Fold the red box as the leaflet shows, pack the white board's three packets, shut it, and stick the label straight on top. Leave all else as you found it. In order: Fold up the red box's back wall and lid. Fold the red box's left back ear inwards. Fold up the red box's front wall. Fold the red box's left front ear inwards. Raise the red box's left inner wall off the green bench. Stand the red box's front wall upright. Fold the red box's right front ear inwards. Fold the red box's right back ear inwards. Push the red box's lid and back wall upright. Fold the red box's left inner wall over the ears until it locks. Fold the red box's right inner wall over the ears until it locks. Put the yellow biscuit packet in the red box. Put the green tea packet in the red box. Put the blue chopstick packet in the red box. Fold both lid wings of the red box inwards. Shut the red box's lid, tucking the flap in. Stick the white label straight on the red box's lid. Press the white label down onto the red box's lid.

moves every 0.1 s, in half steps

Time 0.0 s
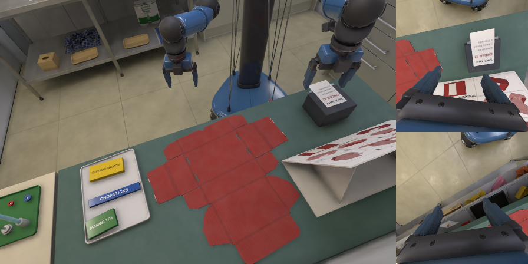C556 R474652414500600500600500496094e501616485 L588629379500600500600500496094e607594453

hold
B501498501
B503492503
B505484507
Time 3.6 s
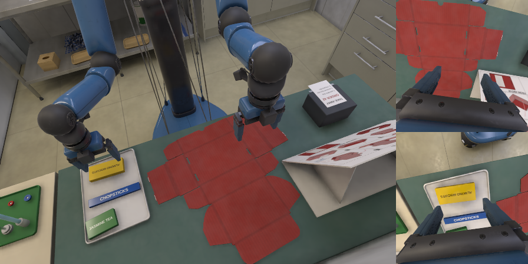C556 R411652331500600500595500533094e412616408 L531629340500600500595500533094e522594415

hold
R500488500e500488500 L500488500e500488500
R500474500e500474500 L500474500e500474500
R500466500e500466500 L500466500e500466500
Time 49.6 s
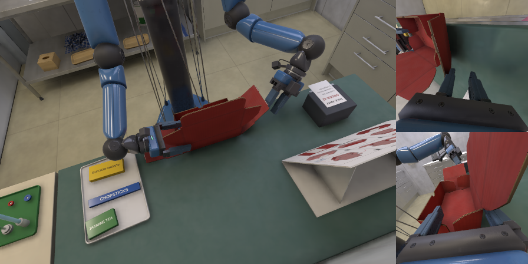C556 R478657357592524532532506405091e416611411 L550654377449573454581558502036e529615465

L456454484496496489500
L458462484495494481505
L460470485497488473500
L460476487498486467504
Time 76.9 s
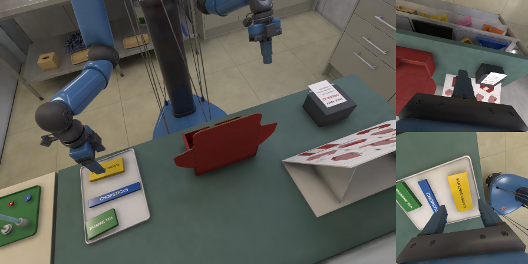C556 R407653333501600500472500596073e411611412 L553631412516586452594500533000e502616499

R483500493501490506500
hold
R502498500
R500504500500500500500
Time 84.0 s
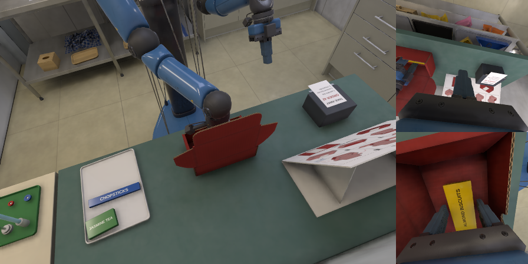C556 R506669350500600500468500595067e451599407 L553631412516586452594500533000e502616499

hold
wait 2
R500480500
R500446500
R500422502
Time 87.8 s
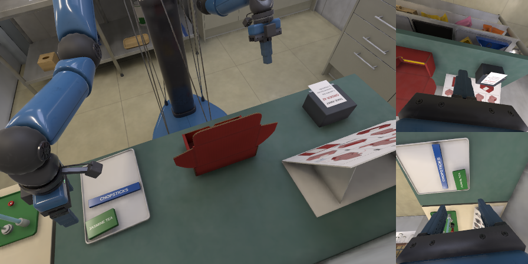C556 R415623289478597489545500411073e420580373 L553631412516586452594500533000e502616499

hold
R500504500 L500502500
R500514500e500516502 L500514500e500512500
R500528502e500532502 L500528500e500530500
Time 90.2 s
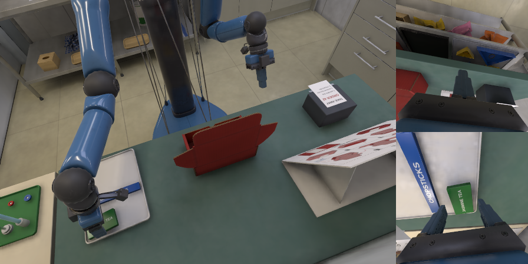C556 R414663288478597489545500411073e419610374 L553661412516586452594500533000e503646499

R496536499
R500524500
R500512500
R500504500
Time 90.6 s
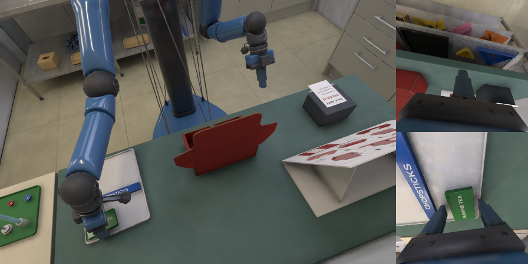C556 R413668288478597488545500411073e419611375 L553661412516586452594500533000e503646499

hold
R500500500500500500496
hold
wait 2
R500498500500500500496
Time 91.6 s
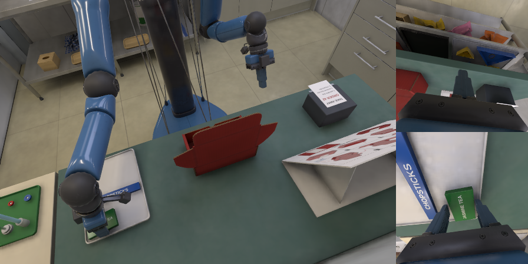C556 R413668288478597489545500411061e419611375 L553661412516586452594500533000e503646499

hold
R500498500500500500496
hold
R500500500500500500496
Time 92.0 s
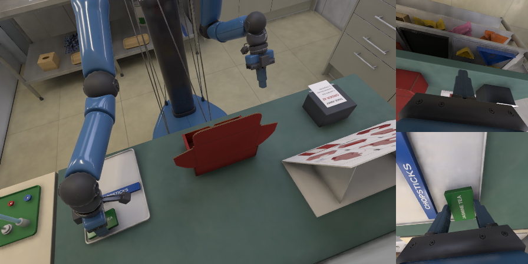C556 R413668288478597489545500411054e419611375 L553661412516586452594500533000e503646499

hold
hold
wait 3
R500496502
R500484502
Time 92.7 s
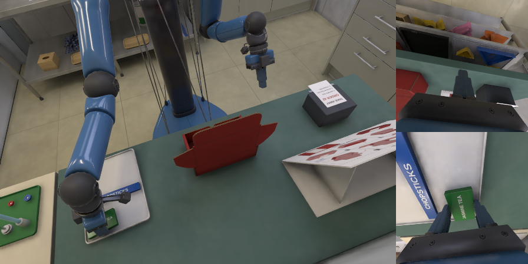C556 R413667288478597489545500411054e419611375 L553661412516586452594500533000e503646499

R500468500
R502448500
R506438503
R504458503
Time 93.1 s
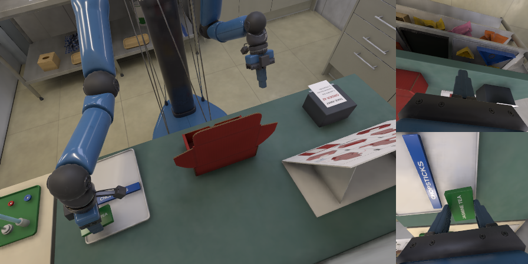C556 R414656288478597488546499411054e419610374 L553661412516586452594500533000e503646499

R502486502
hold
hold
hold
hold
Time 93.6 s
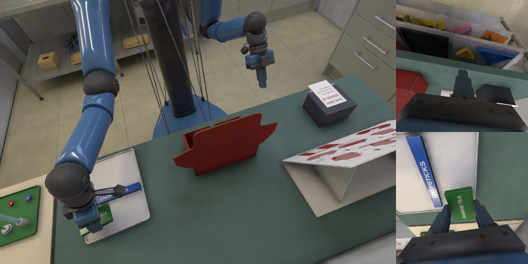C556 R414656289478597489545500411054e419610374 L553661412516586452594500533000e503646499

R500494500 L500496502
R500484500e500486500 L500486502e500486500
R500470500e500470500 L500472500e500470500
R500458500e500460500 L500458500e500460498
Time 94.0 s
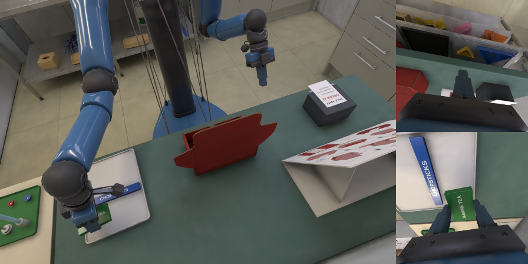C556 R414652289478597489545500411054e419607374 L553657412516586452594500533000e503643499

R500450502e500458500 L500450500e503460494
R500450502e500458500 L500450500e503460496
R500458500e500458500 L500456502e500458500
R500458500e500458500 L500458502e500458500
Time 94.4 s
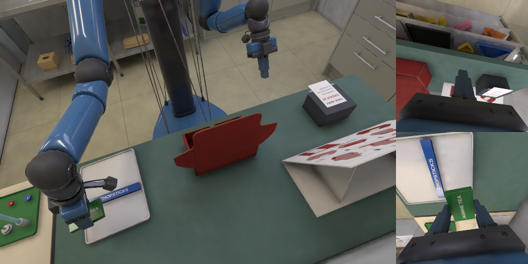C556 R414642289478597488545500411054e419598374 L553647412516586452594500533000e503634498

R500458500e500460500 L500460500e500460500
R500460500e500460500 L500460500e500460500
R500460502e500460500 L500460500e500460500
R500460502e500460500 L500460500e500460500
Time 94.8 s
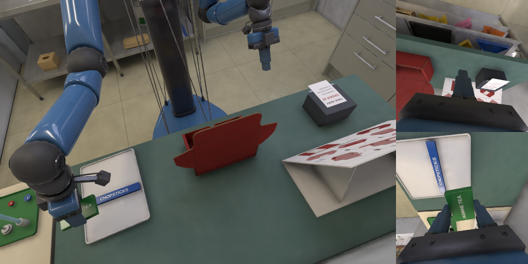C556 R414633289478597489545500411054e419589374 L553638412516586452594500533000e503625498

R500462500e500460500 L500462500e500460502
R500470500e500462500 L500470500e497458506
R500482500e500472502 L500482500e495468507
L500494502
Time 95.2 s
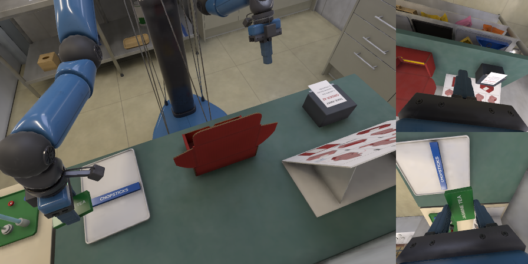C556 R414627289478597489545500411054e419581374 L553631412516586452594500533000e503616499

hold
hold
hold
hold
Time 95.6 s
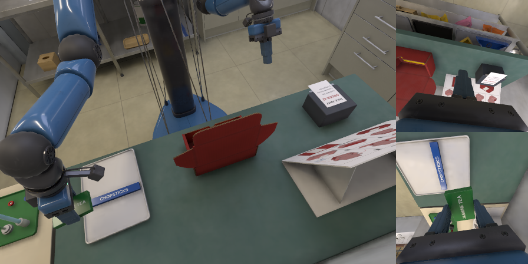C556 R414627289478597489545500411054e419581374 L553631412516586452594500533000e502616499

R531504530500502500500
R565512558500504500500
R579516571500504500500
R579514569500504500500
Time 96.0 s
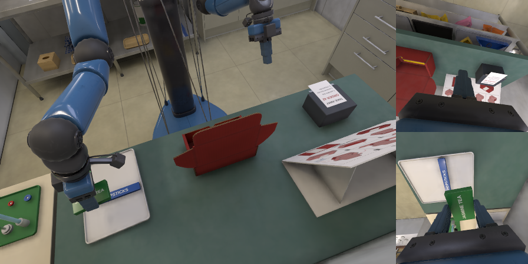C556 R425629298478597489543499410054e424589382 L553631412517586452594500533000e502616499

R577516569502504500500
R575516568502504500500
R573516568
R576516566500504498500
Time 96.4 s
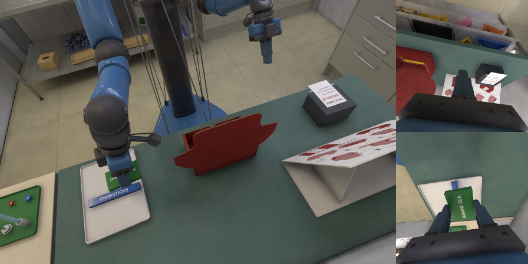C556 R442633313478597489541500409054e431597393 L553631412516586452594500533000e502616499

R576516566
R578516567498504498500
R578516565496504497500 L500500500
R581516561496502497500
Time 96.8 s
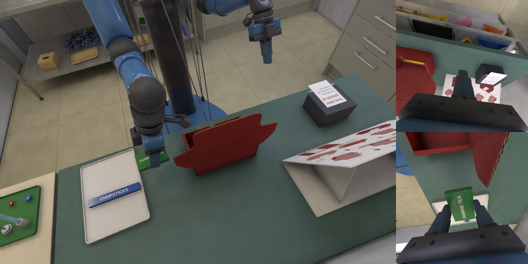C556 R459636328479597488538497408054e436603402 L553631412516586452594500533000e502616499

R584518554500504500500
R587520546504506501500
R590522540506504501500
R593522539504504501500
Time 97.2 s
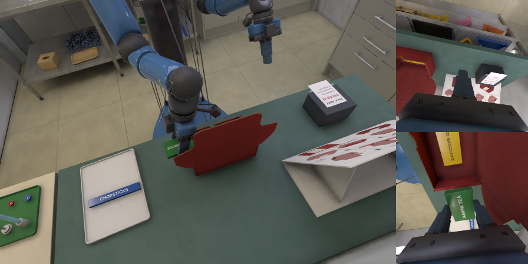C556 R478641339478597491535499406054e444602406 L553631412517586452594500533000e502616499

R593522539502504500500
R593522539500504498500
R589526538500504498500
R579532534500504500500
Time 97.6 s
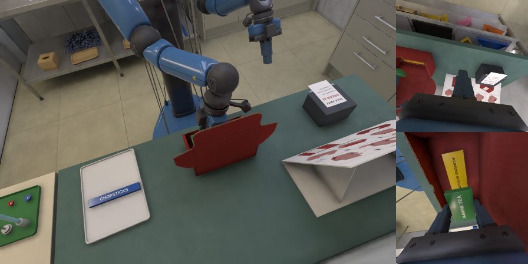C556 R498646347477597492532500405054e454597407 L553631412516586452594500533000e502616499

R553546522
R525558509
R506556503
R500546500
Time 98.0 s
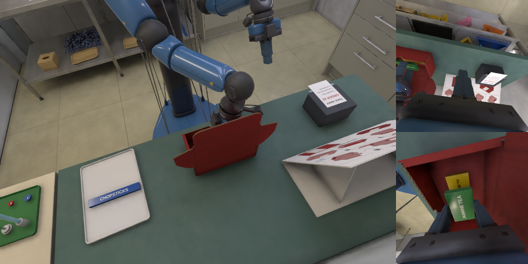C556 R506658350476597493531500405054e459593407 L553631412516586452594500533000e502616499

R500534500
R500524500500500498513
R500514500
hold
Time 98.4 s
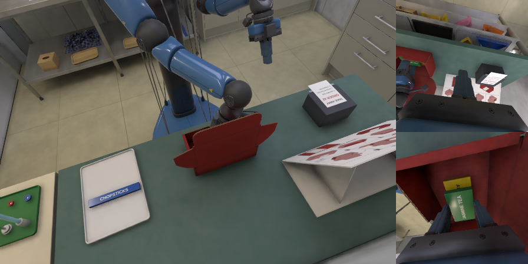C556 R506664350477597493531500405054e460593406 L553631412516586452594500533000e502616499

hold
hold
hold
hold
hold
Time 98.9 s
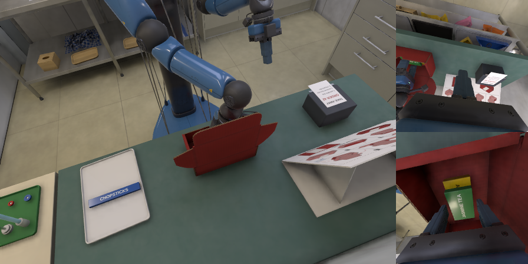C556 R506664350477597493531500405067e460593406 L553631412516586452594500533000e502616499

R500492500
R498452500500498500500
R494414501500494500497
R480422500506472499500
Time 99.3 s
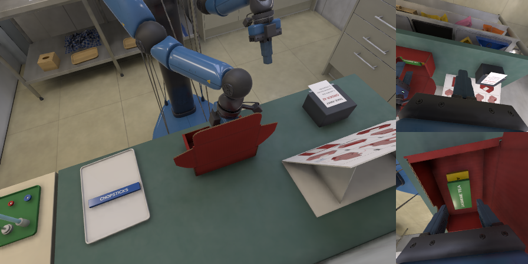C556 R505652350478597492536500407067e458595407 L553631412516586452594500533000e502616499

R464450500514450500500
R456474498518440501500
R456484498518438501500
R456488498516438501500
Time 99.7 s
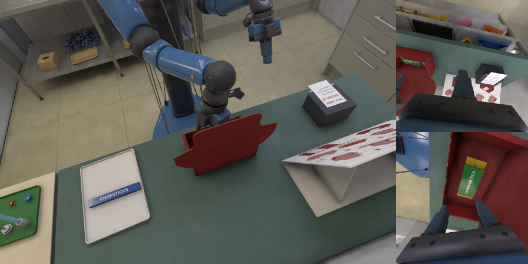C556 R496646350481598495573511433064e452599408 L553631412516586452594500533000e502616499

R456488498514438499496
R456488494513438498500
R455490492509436495500
R453492492505436495500
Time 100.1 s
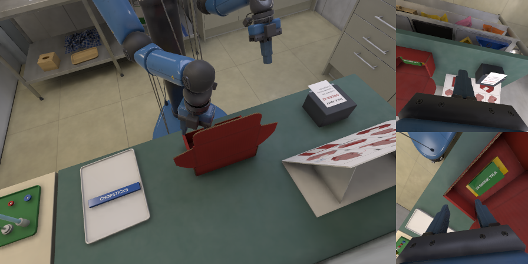C556 R486644348487599495596512475060e444604410 L553631412516586452594500533000e502616499

R453492490503436494496
R451494487503436496500
R450496483504436499500
R445498480506438501500
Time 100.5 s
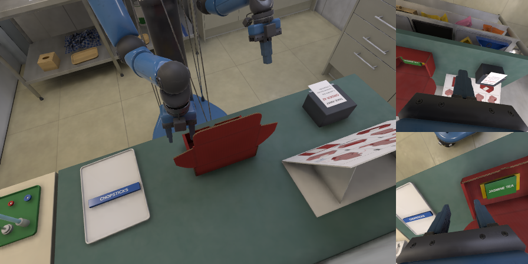C556 R475643345492599493597509523056e437608412 L553631412516586452594500533000e502616499

R439500475508438501497
R435506468509436504500
R431510463511436504500
R428512459514438502500
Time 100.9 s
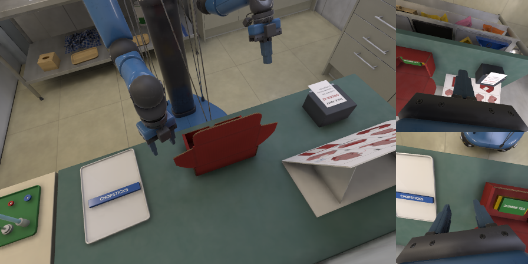C556 R460644338493600497575507566053e431608410 L553631412516586452594500533000e502616499

R427514456514438500496
R427514454510436500500
R425516454505436497500
R424516450501436496500
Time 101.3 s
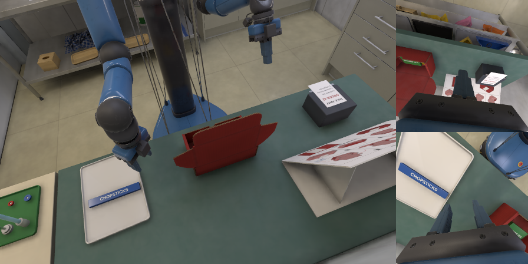C556 R444648328495600501536501593049e426605403 L553631412516586452594500533000e502616499

R422518447501436496497
R422518447501436496500
R422520447501436496500
R422520446499436496500
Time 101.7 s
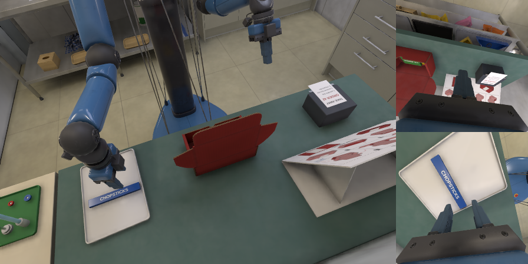C556 R427652316498600501489499599046e419602396 L553631412516586452594500533000e502616499

R428516451499440496500
R455508470498462498500
R486502489498486500497
R502500500500498500497
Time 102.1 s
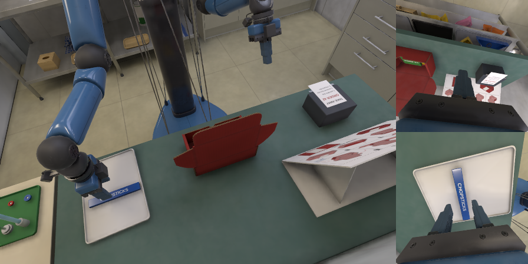C556 R418654310500600500466500594046e415598390 L552631412516586452594500533000e502616499

R504498503500500500497
hold
hold
hold
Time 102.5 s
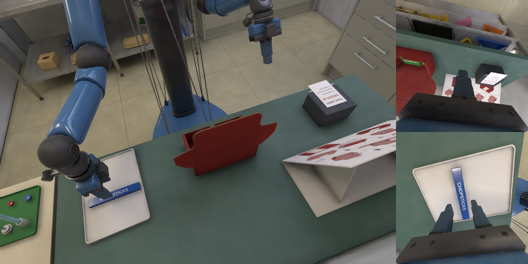C556 R419654310500600500466500594043e415598390 L553631412516586452594500533000e502616499

R500530500
R502560500
R502562500
R500546500
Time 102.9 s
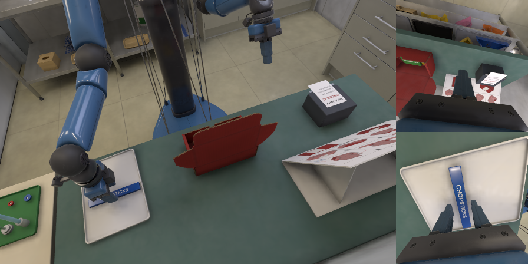C556 R419665310500600500466500594043e415598390 L553631412516586452594500533000e502616499

R500534500
R500524500
R500512500
hold
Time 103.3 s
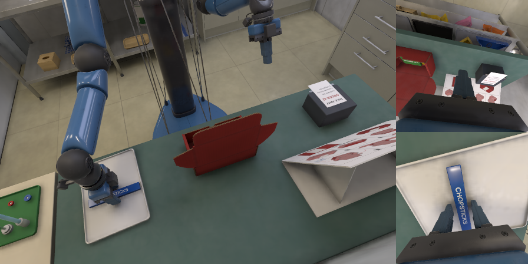C556 R419670310500600500466500594043e415597389 L553631412516586452594500533000e502616499

hold
R500500502500500500496
hold
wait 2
R500498500500500500496
